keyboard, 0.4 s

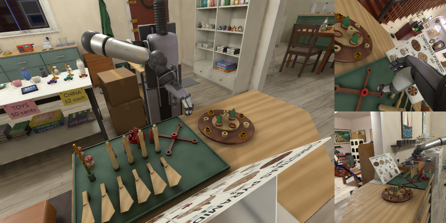R 35 326 513, 0 100 -1, 72 -1 -69, 54, tips 12 6 104, 18 72 106, 3 73 105, -11 73 103. Base. Camera 485, -4 54 84, 100 7 0

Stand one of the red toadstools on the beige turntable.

> a109 r9 s22 e2
